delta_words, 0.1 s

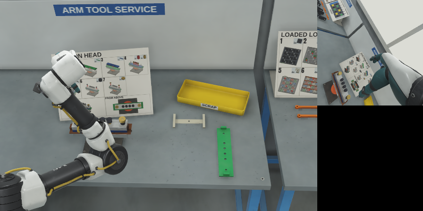R -336 893 1052, 6 92 38, -53 -30 80, 96, tips 15 -12 123, 24 105 124, 6 106 125, -10 40 66, -22 39 60. Base. Camera 1379, -3 70 71, 100 5 0

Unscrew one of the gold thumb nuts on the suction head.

R right 1 tipaway 0t500500500i499500500r500500500l500500500 B503518499
